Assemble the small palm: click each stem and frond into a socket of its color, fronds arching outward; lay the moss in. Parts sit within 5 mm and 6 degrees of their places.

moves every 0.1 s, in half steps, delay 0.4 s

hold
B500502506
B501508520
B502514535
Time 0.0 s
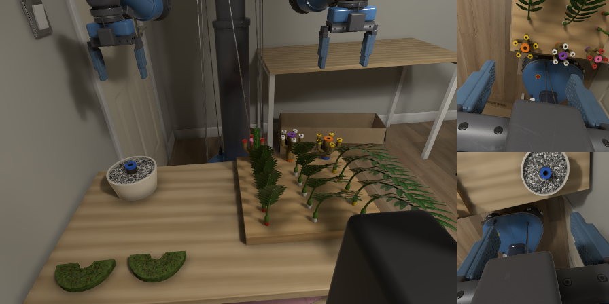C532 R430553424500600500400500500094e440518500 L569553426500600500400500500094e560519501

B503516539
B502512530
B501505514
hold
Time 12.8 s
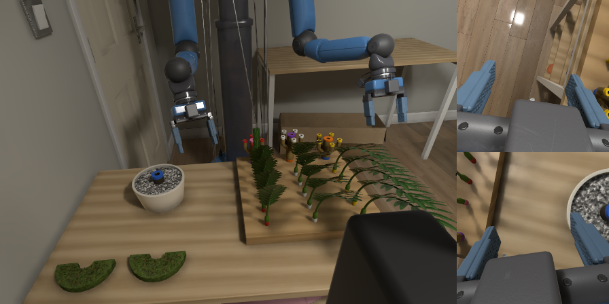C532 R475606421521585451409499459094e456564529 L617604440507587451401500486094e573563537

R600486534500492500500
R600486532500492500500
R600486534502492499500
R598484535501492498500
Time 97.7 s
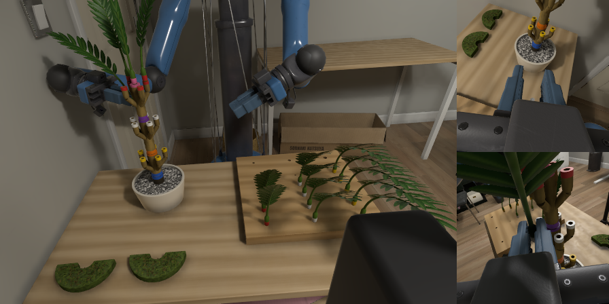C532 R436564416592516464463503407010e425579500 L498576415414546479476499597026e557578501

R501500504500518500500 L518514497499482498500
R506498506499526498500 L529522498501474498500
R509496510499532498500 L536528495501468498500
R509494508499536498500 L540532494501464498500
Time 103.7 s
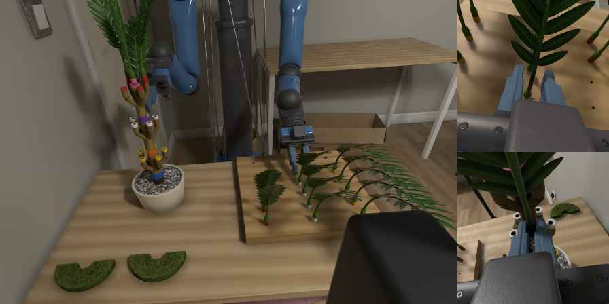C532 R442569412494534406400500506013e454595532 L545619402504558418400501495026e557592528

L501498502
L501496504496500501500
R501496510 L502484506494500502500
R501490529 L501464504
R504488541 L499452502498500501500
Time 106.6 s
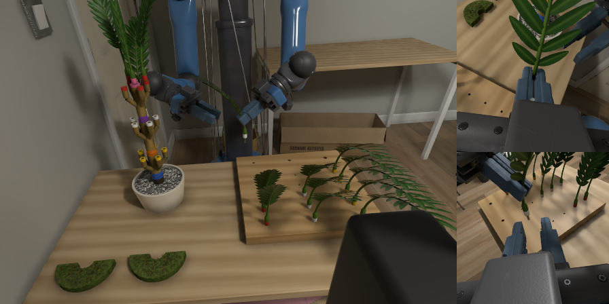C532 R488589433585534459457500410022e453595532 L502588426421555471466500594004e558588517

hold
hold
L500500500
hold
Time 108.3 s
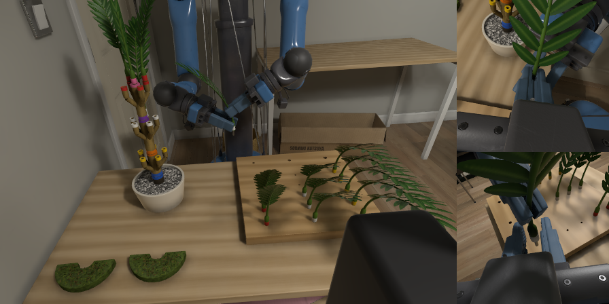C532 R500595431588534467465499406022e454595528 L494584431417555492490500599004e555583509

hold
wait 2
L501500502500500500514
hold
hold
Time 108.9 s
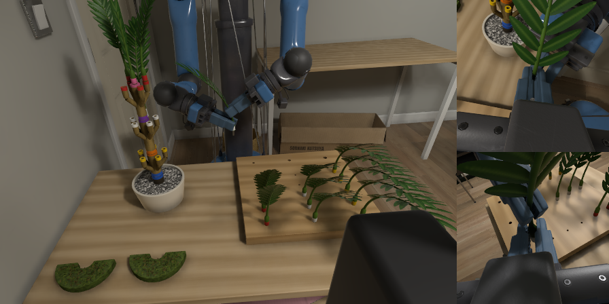C532 R500594431588534467465499406011e454595527 L494584431417555491490500599004e555583509

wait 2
L500498500
L506492500500500500540
L521478502501500502540
L535464504499500504540
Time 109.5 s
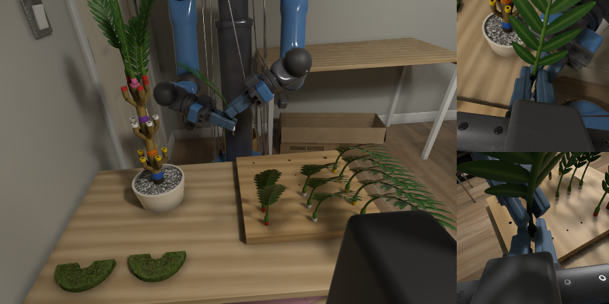C532 R500594431588534467465499406010e454595527 L494584432417555491489500599017e555583509

L537450503500500506529
L534438502499500511500
L530428503498502515500
L526428504498500515500
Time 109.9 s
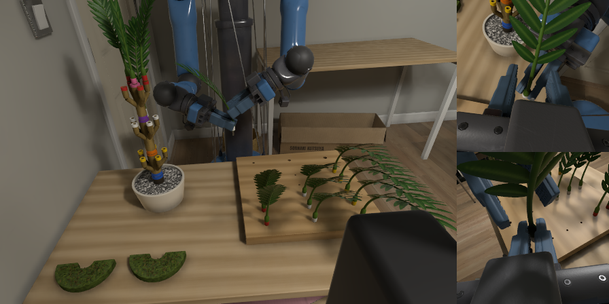C532 R500594431588534467465499406010e454595527 L496582432416554491490499599047e556583509

L521438502498500513500
L513456502499500511500
L507478502
hold
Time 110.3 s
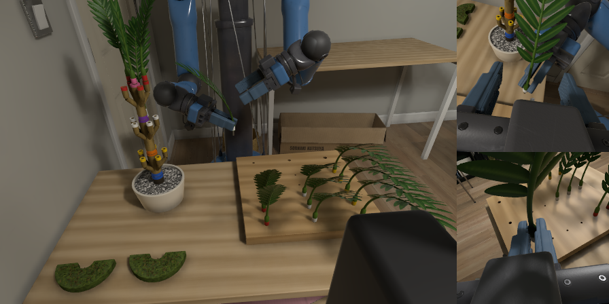C532 R500594431588534467465499406010e454595527 L504569432412547491490500599076e560582506

hold
hold
R474502504503508497500 L506512492499492498500
R445502506506518494500 L514524483499482498460
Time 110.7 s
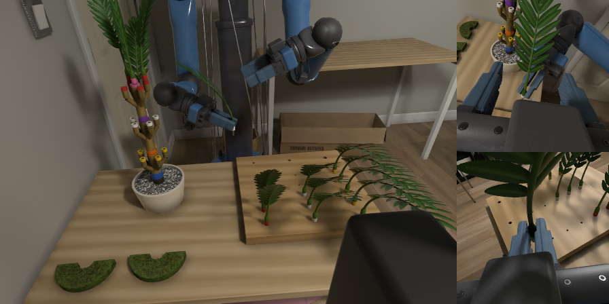C532 R500594431588534467465499406010e454595527 L508559433409541491489500599076e562581504

R421492507505522490500 L520532477501474498460
R404478508500522487500 L523538474501468496460
R397470506498520488500 L527542471501464496500
R398462502498518488500 L529544470503464495500
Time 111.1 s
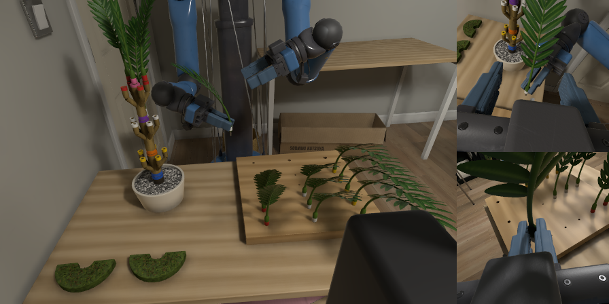C532 R496595431587533464461502408010e454595529 L509561431410541487485500599076e562581505

R402454492497516489500 L531542470503464495460
R403450484495514489500 L531544470501464496500
R406448472495510491500 L529544470501464496500
R409446463498508492500 L529542472503464495500
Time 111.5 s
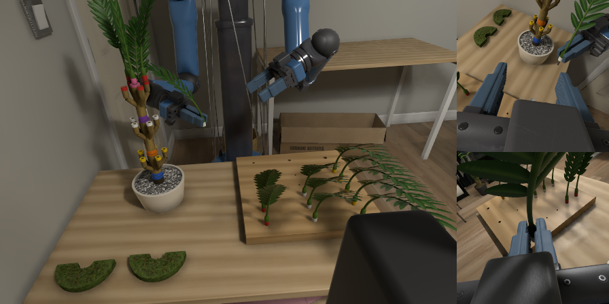C532 R475590433583526451447506415010e452595534 L514570425417544466461499592058e563585512

R415446455500506494500 L529542472503464497500
R422446449499506496500 L531544472503464497500
R426448443499506496500 L532544474503464497500
R434452441 L532542474503462497500
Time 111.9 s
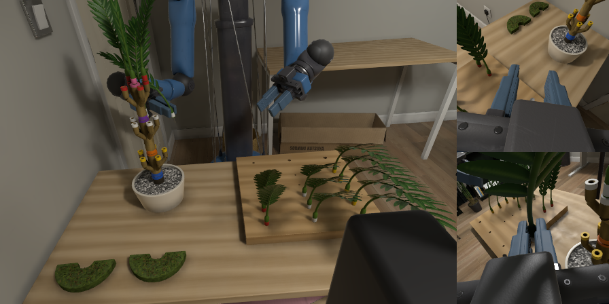C532 R454579429580518442440508420010e447594529 L521580419431547445438500578031e562589520

R453462449499504498500 L532544474503464497500
R476474457 L532542476503464497500
R502490466 L532542476506464498500
R520500475 L535542477506464498500
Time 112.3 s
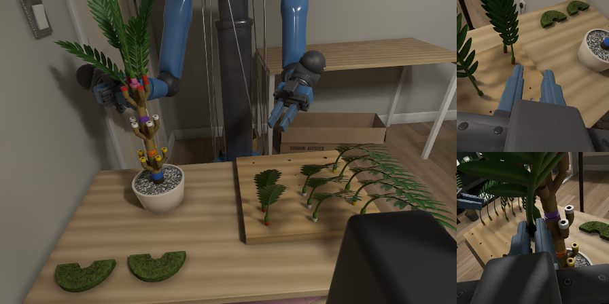C532 R436567417578515439438510423010e435589515 L528589413449551430419500558026e561591526

R519504486 L535542477503464497500
L533544477504464499500
R501500502 L531542478504464499500
L530538481504466499500
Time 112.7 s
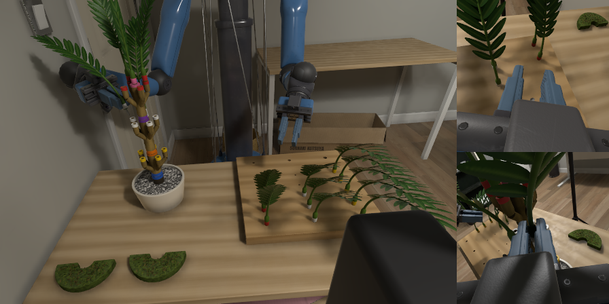C532 R433563408577515438437511423010e429584506 L535599407471554421406499534026e560592529

L524530484504474499500
L517522488502482499500
L509512495502490499500
hold
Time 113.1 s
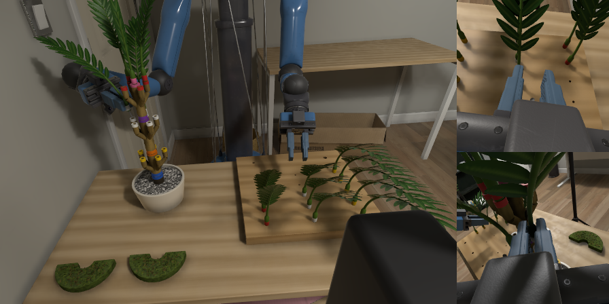C532 R434564407577515438436510423010e430584505 L542609402494556418400500508026e558592528

hold
hold
hold
hold
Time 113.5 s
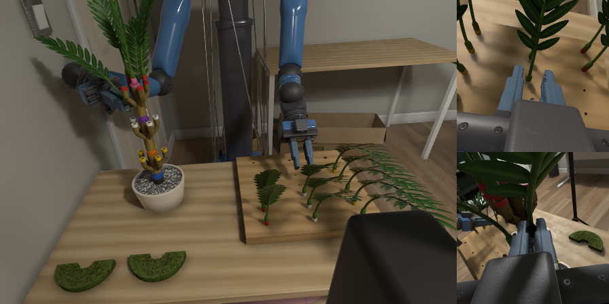C532 R434564407577515438437511423010e430584505 L545613400503558419400500496026e557591525

R502506499501500504500 L500508487
R502512499502500508500 L501516477500498500500
R504514499502500512500 L503518474
R506514498503500518500 L501518477
R506514498506500521500 L500514479
R506514498506500519500 L500512481
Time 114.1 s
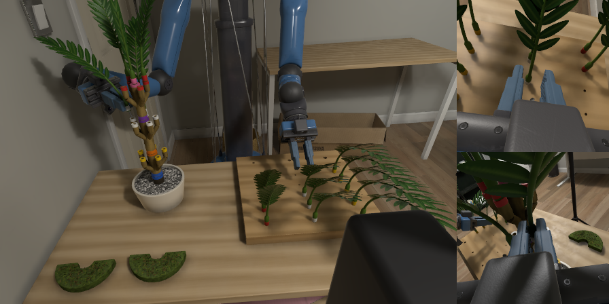C532 R434564407577516438436510423010e430584505 L545613399503558419400500496026e557590524

R504520499503500516500 L502510485499500498500
R502524501502500512500 L501508489
R502530499 L498506494
R500540500
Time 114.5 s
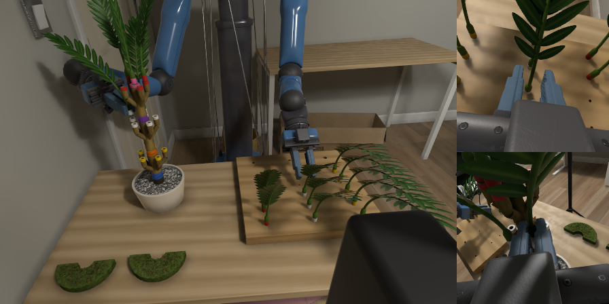C532 R436567407575527439436504424010e431584504 L545617393504558419400500495026e556589520

R499546498
R499552498
R499554498
R499552498
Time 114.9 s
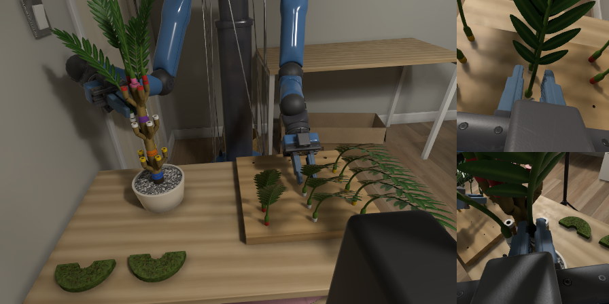C532 R436569407572532438435499424010e432584504 L546619391505558418400501495026e556587517

R499540498
R501524498
R501510498
R500498500
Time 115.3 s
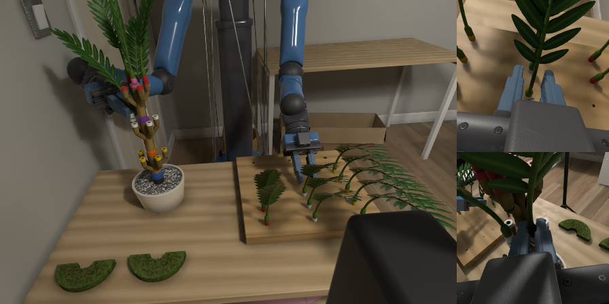C532 R436569407572529438435498424011e432584505 L546619391505557418400501495026e556587517

hold
hold
R498500501
hold
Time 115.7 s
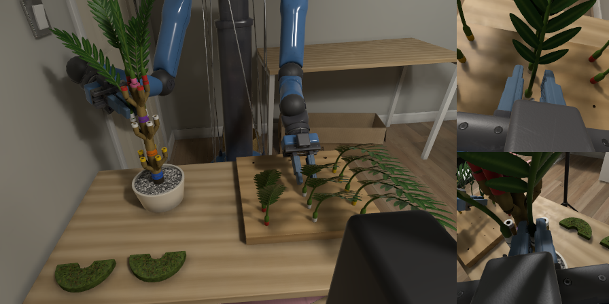C532 R437569406572531438435500424010e432584505 L545619391505558419400501495026e556588517

hold
R500500500503500503512 L500500500500500500474
hold
hold
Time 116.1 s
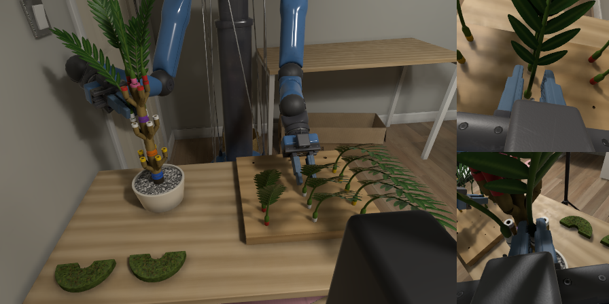C532 R437569406572533439436500424010e432584504 L545619391505558419400501495026e556588517

hold
hold
hold
L500500500498500501500
L501498504494500502500
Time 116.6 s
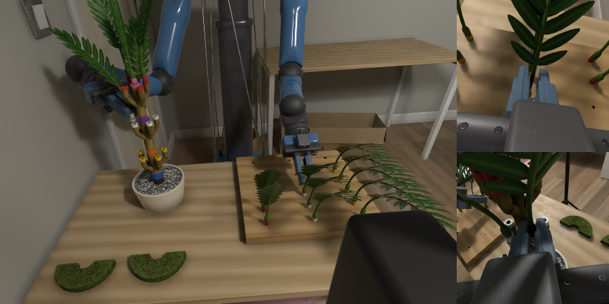C532 R437569406572533439436500423010e432584504 L545619391505558419400501495006e556588517

R497498503 L501490504492500502500
R484492515 L501474504
R473488527 L501456502
R481492533 L498454501
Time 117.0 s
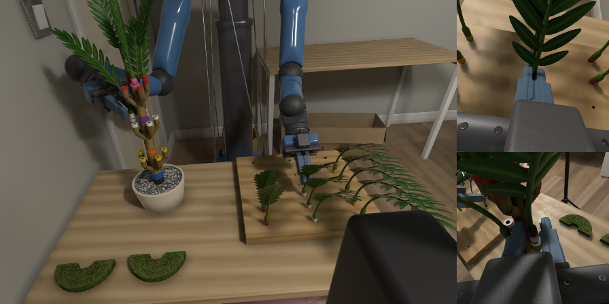C532 R436569406572534439436500424022e431583504 L545619391505558418400501495004e556588517

R497500537500498500500 L494460502500504500500
R523512547 L485468507500514500500
R549526558501496502500 L476476511500524500500
R567536561501494502500 L469482516498532501500
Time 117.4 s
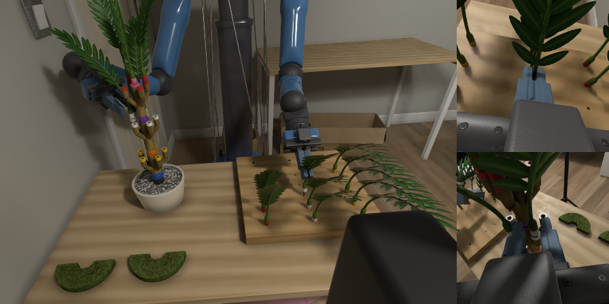C532 R433568409572534439436500424022e430583505 L546614391504555416400500495004e556588519

R575540554502492501500 L464486519498536501500
R584544537502486499500 L460488520500538500500
R587546519500482500500 L460490519500538500500
R590548500500480500500 L462490518500538500500
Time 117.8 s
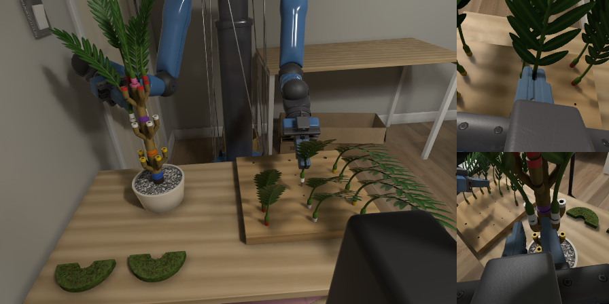C532 R438571420572535441437500423022e434588513 L542606392496555417400500505004e557589519

R590548485499478498500 L462490520500540500500
R591546483499478498500 L461488522500540500500
R592542487499480498500 L461488522500538500500
R592542493499482498500 L461488522500538500500
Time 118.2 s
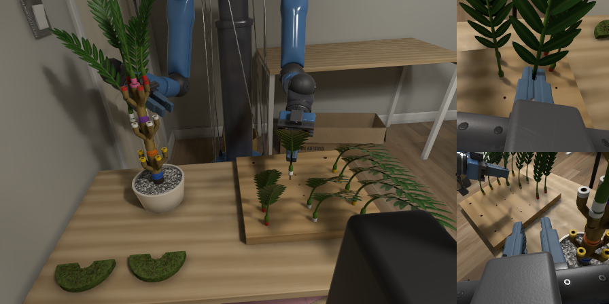C532 R456580428577536448444500417022e444593523 L534603397473554421405500533004e559589521

R585540497500482500500 L463488522502538499500
R568532498500486500500 L463488524502538499500
R549522496500490500500 L463486524500538500500
R524512497 L464488526500538500500
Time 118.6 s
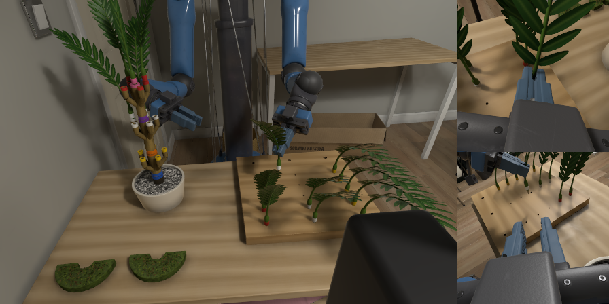C532 R476590425585535461458500409022e448593521 L525601401451554432419500559004e560588519

L464488526500538500500
L466488525500538500500
L466486525500538500500
L466488525500538500500
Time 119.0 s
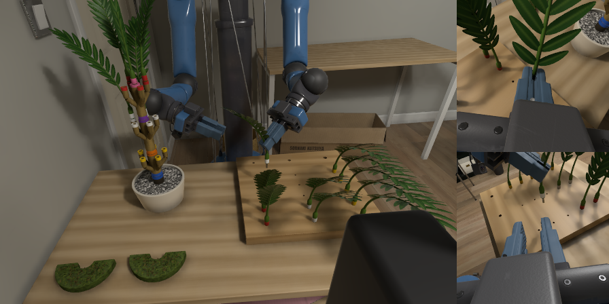C532 R492598424589534471468501405022e451593519 L517599407434555449439500580004e560586514

L466490525502538499500
L466488525502538499500
L468488526500538500500
L468488526500538500500
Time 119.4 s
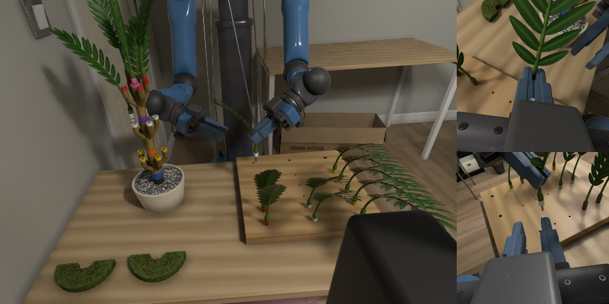C532 R492598424589535471469501405022e452593519 L509596412422555470465501594004e560582507

L472488525500536500500
L477490520500530500500
L483494513500520500500
L492496509500510500500
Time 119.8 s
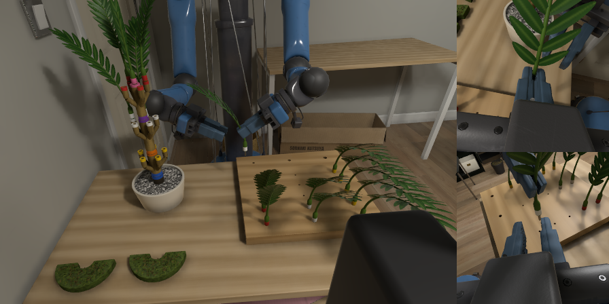C532 R492598424589535471469501405022e452593519 L502594418417555494494500600004e558577499

hold
hold
L500500500
R504500499
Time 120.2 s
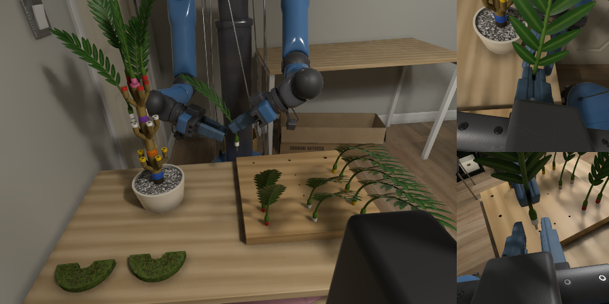C532 R492598424589535471469501405022e452593519 L496592422417555513516500599004e555571493

R515506495498500499500
R529510491
R533512490
R529510491
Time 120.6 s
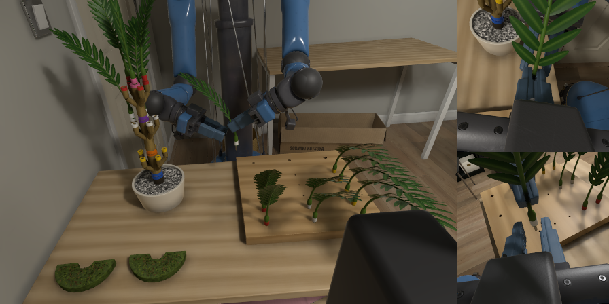C532 R492598424589535471469501405022e452593519 L496591423418555514517500599004e555571493

R523508493
R517506495
hold
R502500499
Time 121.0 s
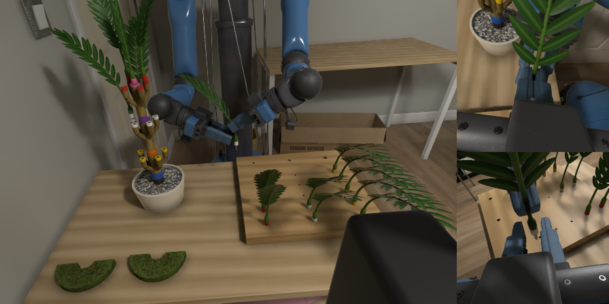C532 R498600422589534471469500405022e453592518 L496591423418555514517500599004e555571493

R500500500498500501478
hold
hold
hold
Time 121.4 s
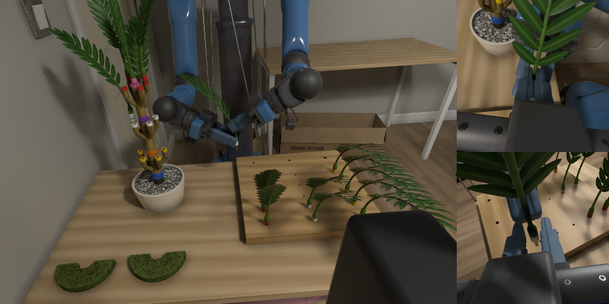C532 R501602421589534471469500405022e454592518 L496591422418555514517500599004e555571493

hold
hold
L501500502500502500514
hold
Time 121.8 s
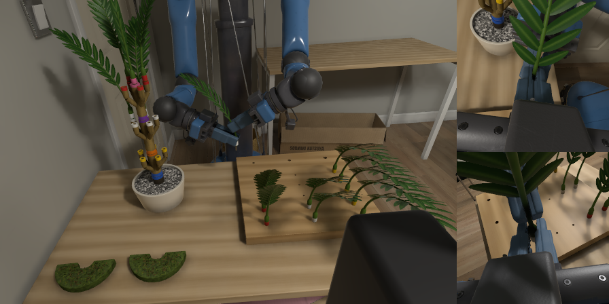C532 R501602421589534470469499405011e454592518 L496591422418555514517500599004e555571493

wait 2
L500498500
hold
L502496499500500500540
L516486499501500502540
L530470495501500504540
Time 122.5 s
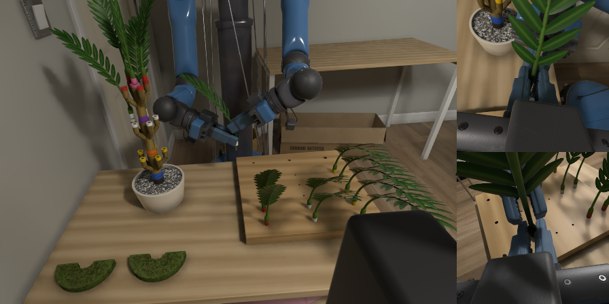C532 R501602421589534470469499405010e454592518 L496592423418555515518500598018e555571493

L536456493502500506529
L536444493502500508500
L532430494502500512500
L526424496503500516500
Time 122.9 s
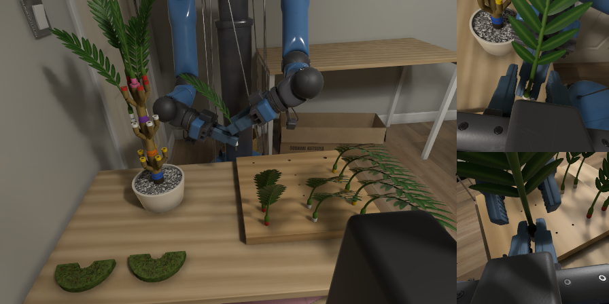C532 R501602421589534470469499405010e454592518 L498590422417554515518500598047e555571492

L522432497503500516500
L518446497502500512500
L510470499
hold
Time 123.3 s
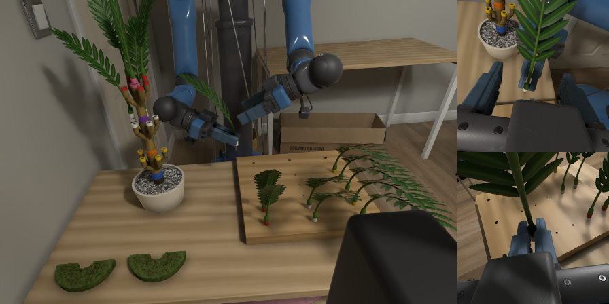C532 R501602421589534470469499405010e454592518 L505578421414549515517500598076e559568489

hold
L500500500
R500498500 L502502499
R494490494502510499500 L511508501500492500500
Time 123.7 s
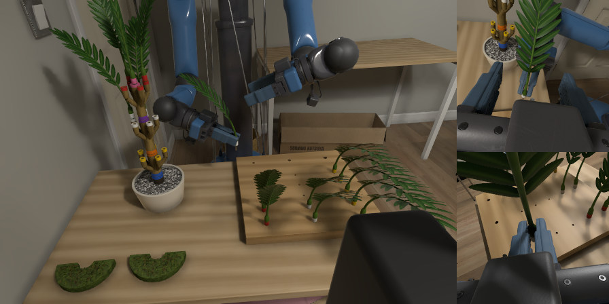C532 R501602421589534470469499405010e454592518 L509567420410541516517500598076e562566487

R486482488502520499500 L521516500499482498500
R481478485499528498500 L530522501499472498500
R478474484499534498500 L536526502499466498460
R476472482499538498500 L540530500501466496460
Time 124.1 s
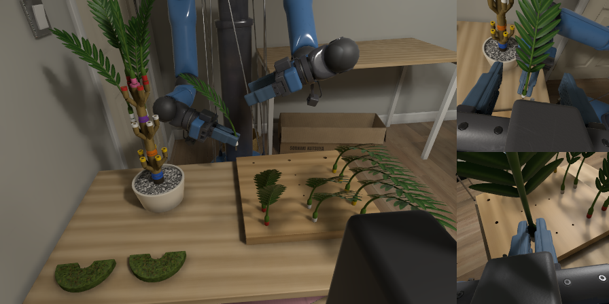C532 R501601421589534470468499405010e454592518 L509567420410541515517500599076e562566487

R476472482499538498500 L542532500501464496460
R476474482499538498500 L542532500501464496500
R476474482499538498500 L542532500501464496460
R474474483499538498500 L542530500501466498469
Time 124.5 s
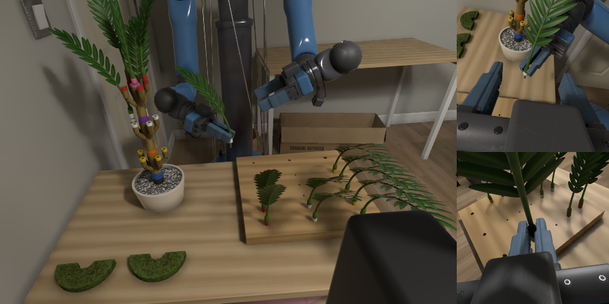C532 R497596417580533450447500415010e454594523 L516572420410543495495500600076e565574496

R474474483499538498500 L544530499501464498500
R472474483499538498500 L544532501501464496500
R471472482498538499500 L544532501501464496500
R469470482500540500500 L544530501503464497500
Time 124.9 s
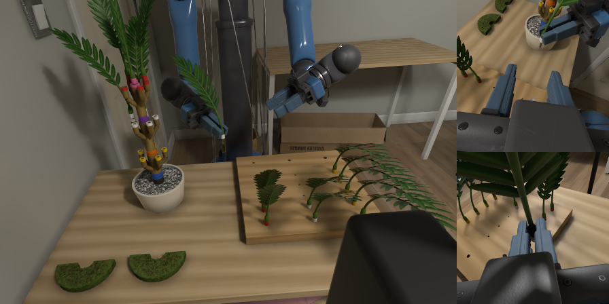C532 R491591413563532429425501434010e455595531 L526580420416546471468500595035e567583508

R468468483500540500500 L544532501503464497500
R464466479500538500500 L544532501501464498500
R464466478500538500500 L547530502501464498500
R462464478502538499500 L547530502503464497500
